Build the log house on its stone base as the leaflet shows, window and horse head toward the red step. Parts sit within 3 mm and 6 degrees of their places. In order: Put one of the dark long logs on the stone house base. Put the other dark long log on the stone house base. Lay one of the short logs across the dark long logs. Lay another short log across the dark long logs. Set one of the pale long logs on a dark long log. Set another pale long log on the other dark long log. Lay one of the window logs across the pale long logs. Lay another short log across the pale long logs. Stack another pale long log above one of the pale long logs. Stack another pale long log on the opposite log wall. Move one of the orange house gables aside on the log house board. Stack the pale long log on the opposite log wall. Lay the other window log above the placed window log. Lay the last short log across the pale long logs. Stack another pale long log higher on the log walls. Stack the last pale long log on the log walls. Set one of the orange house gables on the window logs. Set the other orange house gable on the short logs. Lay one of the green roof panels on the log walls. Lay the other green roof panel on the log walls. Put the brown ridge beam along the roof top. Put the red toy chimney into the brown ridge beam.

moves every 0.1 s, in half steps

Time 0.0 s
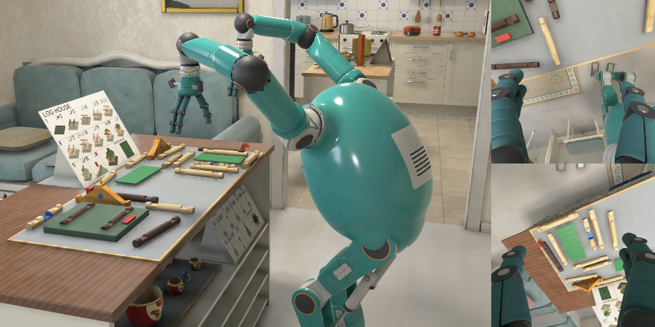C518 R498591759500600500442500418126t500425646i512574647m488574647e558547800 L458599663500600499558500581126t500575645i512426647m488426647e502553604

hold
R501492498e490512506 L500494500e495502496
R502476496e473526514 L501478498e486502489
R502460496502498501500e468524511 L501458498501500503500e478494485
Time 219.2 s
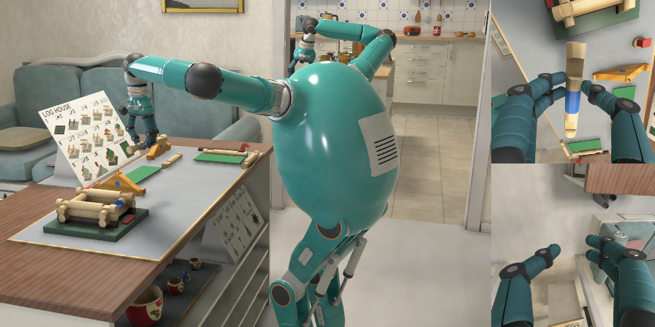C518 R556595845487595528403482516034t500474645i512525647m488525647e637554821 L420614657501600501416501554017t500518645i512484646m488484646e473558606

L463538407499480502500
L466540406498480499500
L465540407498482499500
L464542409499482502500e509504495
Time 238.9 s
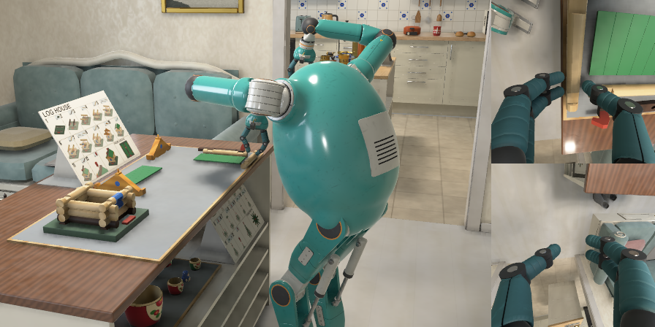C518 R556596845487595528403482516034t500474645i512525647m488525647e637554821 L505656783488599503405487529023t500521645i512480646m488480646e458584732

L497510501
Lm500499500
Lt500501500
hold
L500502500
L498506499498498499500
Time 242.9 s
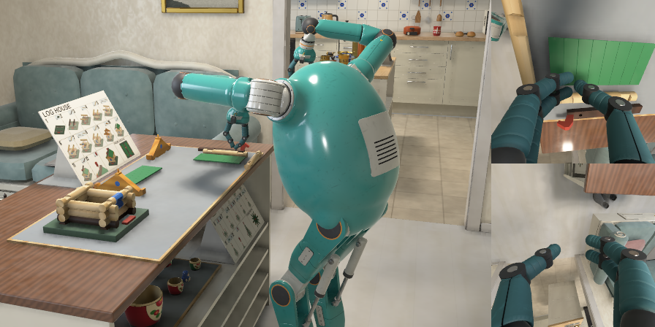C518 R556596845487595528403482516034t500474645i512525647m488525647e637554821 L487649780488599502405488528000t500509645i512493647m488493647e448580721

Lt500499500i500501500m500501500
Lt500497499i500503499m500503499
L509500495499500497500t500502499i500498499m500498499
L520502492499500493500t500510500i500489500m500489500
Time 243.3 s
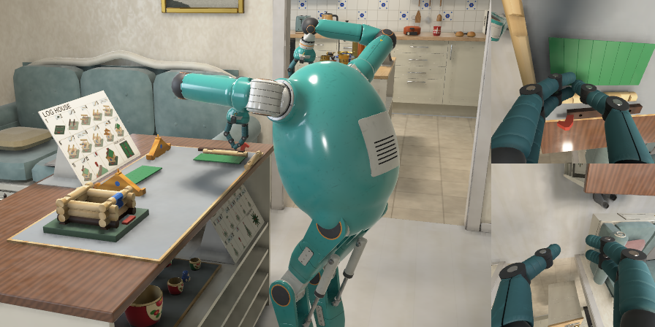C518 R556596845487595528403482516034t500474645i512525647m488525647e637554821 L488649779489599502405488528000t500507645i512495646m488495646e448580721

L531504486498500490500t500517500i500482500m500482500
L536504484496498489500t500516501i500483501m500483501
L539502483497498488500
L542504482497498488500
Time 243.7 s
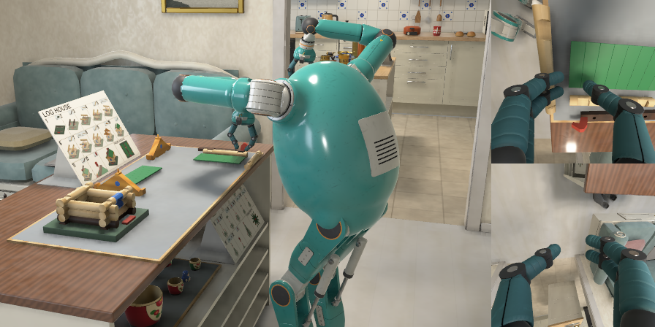C518 R556596845487595528403482516034t500474645i512525647m488525647e637554821 L496649776496600500404497528028t500523645i512478647m488478647e448582721

L540504482497498488500
L539504483497500488500
L530504488498500490500
L522502491
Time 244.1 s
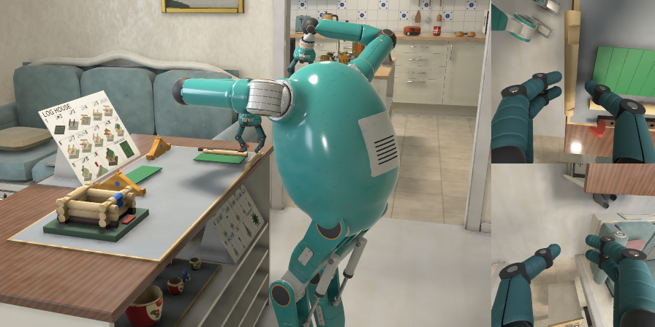C518 R556596845487595528403482516034t500474645i512525647m488525647e637554821 L504650773505600499404505527031t500525646i512477647m488476647e448585721

L512500494499498497500
L505500498
hold
hold
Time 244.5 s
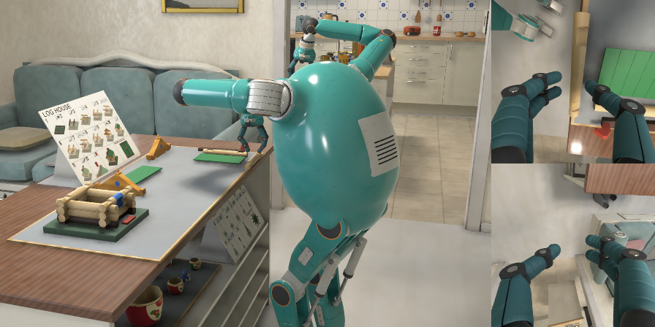C518 R556596845487595528403482516034t500474645i512525647m488525647e637554821 L506650772506600498404506526031t500525646i512477647m488476647e449585721

L493510505498502499500
L489520508
L493524505
L499522502
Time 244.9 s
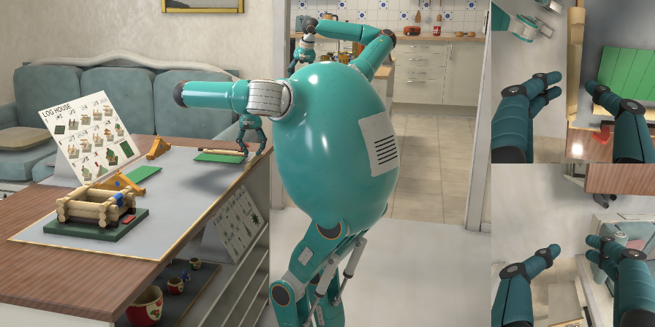C518 R556596845487595528403482516034t500474645i512525647m488525647e637554821 L504654773506600497404507527031t500525646i512477647m488476647e449587721

L500522500
L500522500
L503520499
L503518499
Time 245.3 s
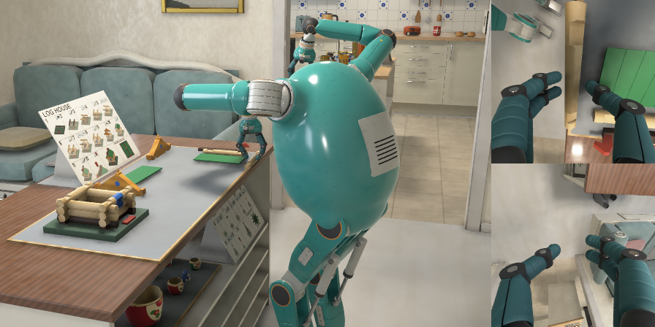C518 R556596845487595528403482516034t500474645i512525647m488525647e637554821 L504658773506600497404507527031t500525646i512477647m488476647e449590721

L500514500
L500510500
L500506500
hold
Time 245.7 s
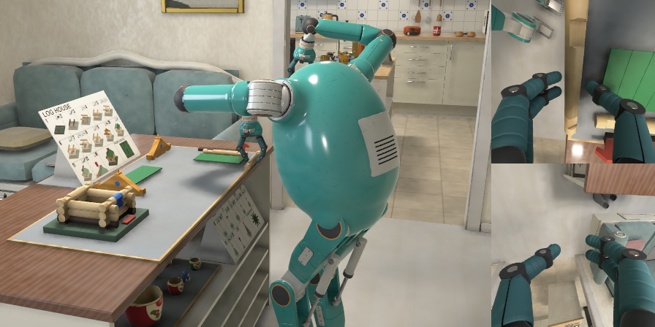C518 R556596845487595528403482516034t500474645i512525647m488525647e637554821 L504661773506600497404507527031t500525646i512477647m488476647e449592721

hold
Lt500495500i500505500m500505500
Li500506500
Lt500495500m500505500
Lt500495500i500506500m500506500
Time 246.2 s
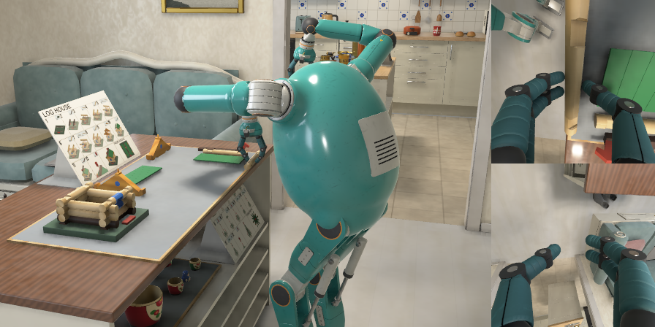C518 R556596845487595528403482516034t500474645i512525647m488525647e637554821 L504661773506600497404507527022t500520646i512481647m488481647e449592721

Lt500495500i500506500m500505500
Lt500499500i500501500m500506500
Lt500496498i500504498m500503498
Lt500491496i500507497m500506497
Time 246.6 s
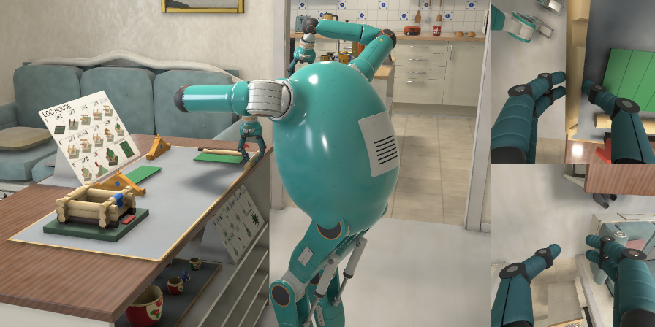C518 R556596845487595528403482516034t500474645i512525647m488525647e637554821 L505661773506600497404507527020t500520646i512483647m488483647e449592721

Lt500487495i500509496m500507496
hold
Li500509497m500508498
Lt500489496
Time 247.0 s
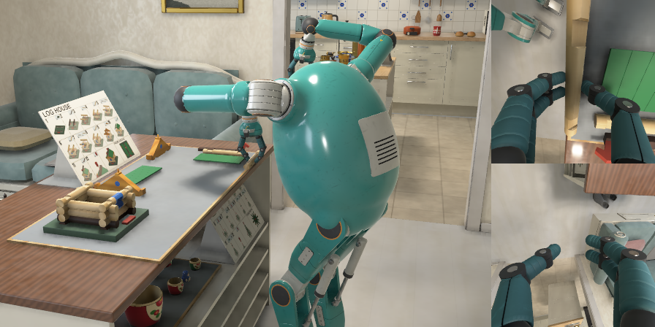C518 R556596845487595528403482516034t500474645i512525647m488525647e637554821 L504661773506600497404507527018t500518645i512483647m488483646e449592721

hold
hold
L500496500
L497492501
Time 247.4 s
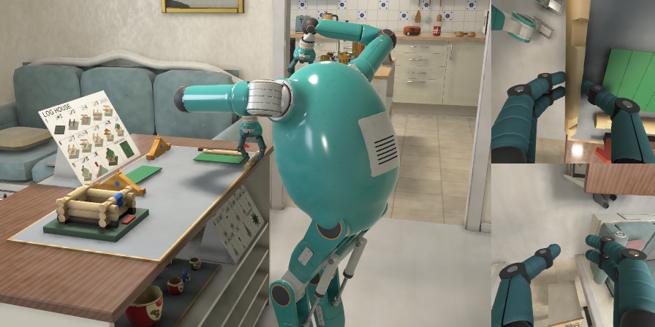C518 R556596845487595528403482516034t500474645i512525647m488525647e637554821 L504661773506600497404507527018t500518645i512483647m488483647e449592721

L495488502
L490484502
L483484503
L473484505
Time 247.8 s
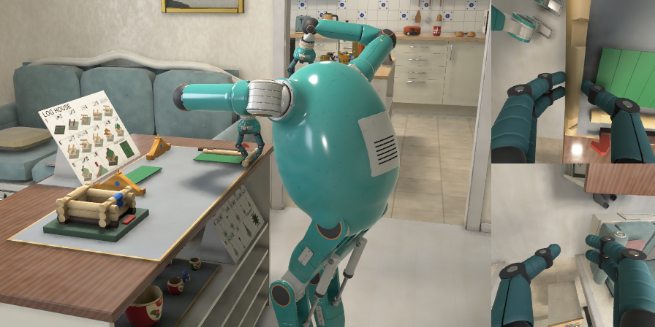C518 R556596845487595528403482516034t500474645i512525647m488525647e637554821 L502658773506600497404507527018t500518645i512483647m488483647e448590720

L460486505
L447486503
L436484498
L429480495
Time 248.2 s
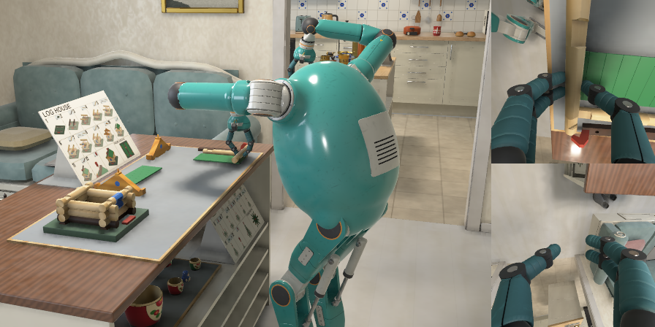C518 R556596845487595528403482516034t500474645i512525647m488525647e637554821 L491654774506600497404507527018t500518645i512483647m488483647e444587715

L434480490
L446482487
L469490490
hold
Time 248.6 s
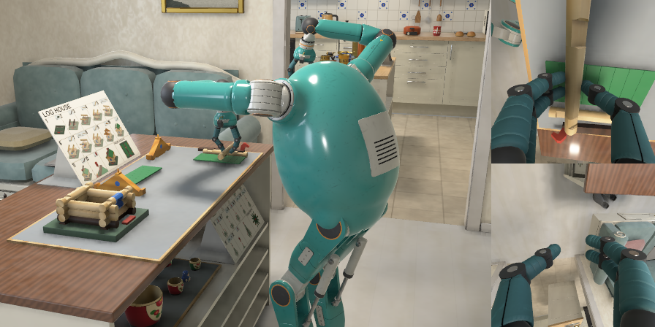C518 R556595845487595528403482516034t500474645i512525647m488525647e637554821 L480651771507600497404507527018t500518645i512483647m488483647e440585708

hold
hold
L496488494
L490476484499496502500
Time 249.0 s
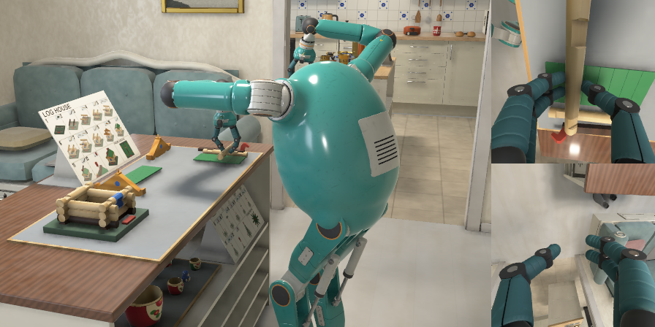C518 R556596845487595528403482516034t500474645i512525647m488525647e637554821 L480650771506600497404507527018t500518645i512483647m488483647e440584707

L480468468497490501500
L472468449495486502500e479470452
L458470431494480504500e475466432
L451470418494476504500
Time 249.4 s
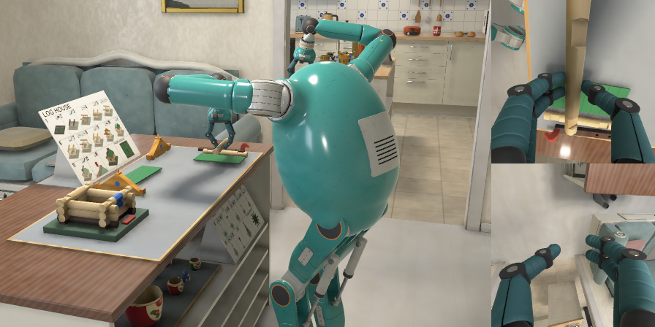C518 R556596845487595528403482516034t500474645i512525647m488525647e637554821 L473643760505600495402506516018t500518645i512483647m488483647e436578697

L449472413494476504500
L448478410494474504500
L445482411493474505500m500509496
L446482410493474505500
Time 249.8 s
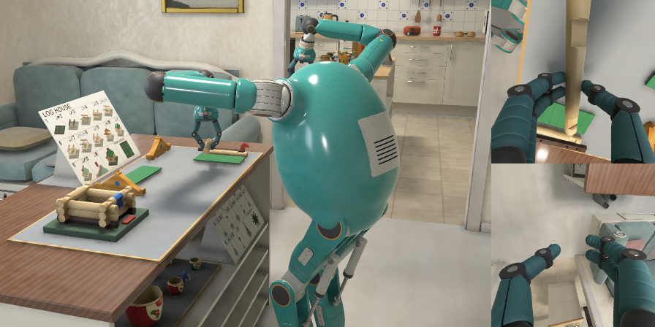C518 R556596845487595528403482516034t500474645i512525647m488525647e637554821 L462638741503600492400502497018t500518645i512483647m488483647e433573677

L446484410493476505500
L447486412493476505500
L448486410493474505500
L446486410495474506500
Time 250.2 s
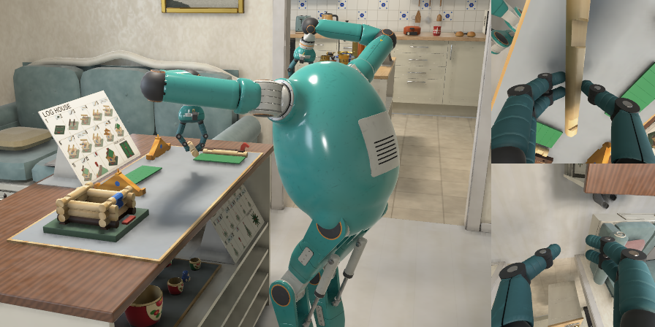C518 R556596845487595528403482516034t500474645i512525647m488525647e637554821 L450635721501599488402498478018t500518645i512483647m488483646e435569656

L445488411495474506500e528472414
L445490411495474506500
L446490410495474506500
L446492410494476508500
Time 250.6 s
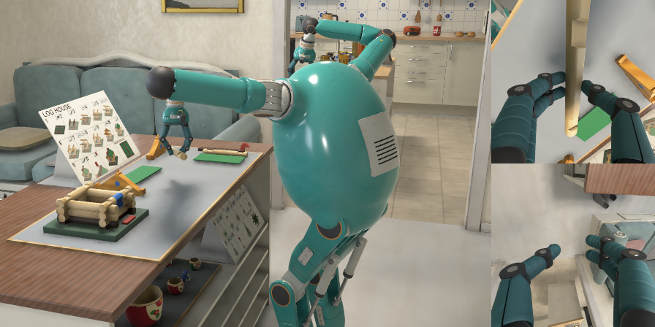C518 R556596845487595528403482516034t500474645i512525647m488525647e637554821 L439632701499599484409493459018t500518645i512483647m488483646e442564637

L446490410494476508500
L446490410494474508500
L445492411496474509500
L445494411496474509500
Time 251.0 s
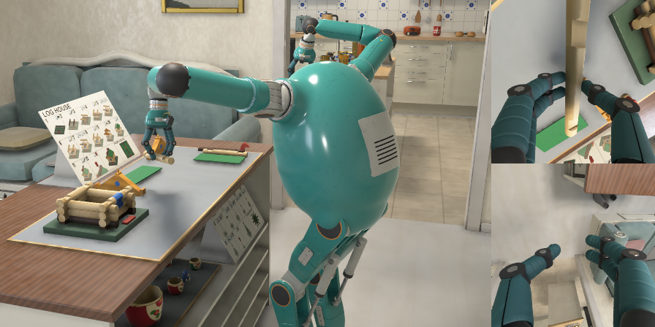C518 R556596845487595528403482516034t500474645i512525647m488525647e637554821 L427630682496598480419486443018t500518645i512483647m488483646e452560623

L446494410496476509500
L446494410496476509500
L446494410496474509500
L446496410496474509500e529494476
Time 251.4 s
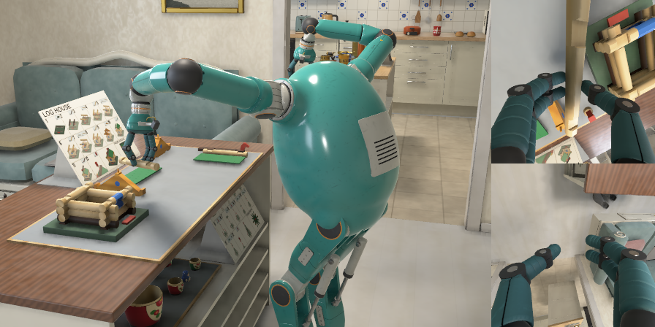C518 R556596845487595528403482516034t500474645i512525647m488525647e637554821 L415629662494597477432479430018t500518645i512483647m488483646e461556616

L446496410497476512500e526498479
L445496411497476512500
L444498409497474512500
L446502410497474510500
